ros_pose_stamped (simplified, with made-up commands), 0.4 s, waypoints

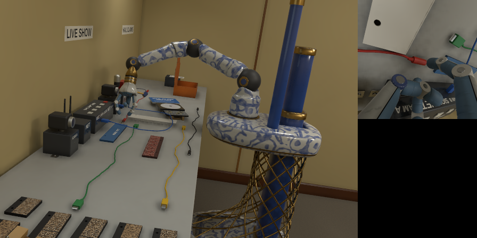R 632 52 40, -1 42 -91, 0 91 42, 38, tips 0 28 102, 23 13 147, -23 13 147. Base. Camera 254 1697 508, 7 -96 -27, -99 -10 12
pose: {position: {x: 0.6324, y: 0.0522, z: 0.0399}, orientation: {x: 0.003, y: -0.977, z: -0.215, w: 0.004}}
gripper: {position: 0.0385}
thumb: {thumb_x: 0.0000, thumb_y: 0.0283, thumb_z: 0.1022}
index: {index_x: 0.0231, index_y: 0.0133, index_z: 0.1467}
middle: {middle_x: -0.0232, middle_y: 0.0134, middle_z: 0.1469}
base: {forward: 0.0000, left: 0.0000, turn_left: 0.000}

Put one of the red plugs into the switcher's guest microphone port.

pose: {position: {x: 0.6317, y: 0.0528, z: 0.0084}, orientation: {x: 0.003, y: -0.977, z: -0.214, w: 0.005}}
gripper: {position: 0.0384}
thumb: {thumb_x: 0.0000, thumb_y: 0.0283, thumb_z: 0.1019}
index: {index_x: 0.0227, index_y: 0.0137, index_z: 0.1466}
middle: {middle_x: -0.0233, middle_y: 0.0136, middle_z: 0.1469}
base: {forward: 0.0000, left: 0.0001, turn_left: 0.000}
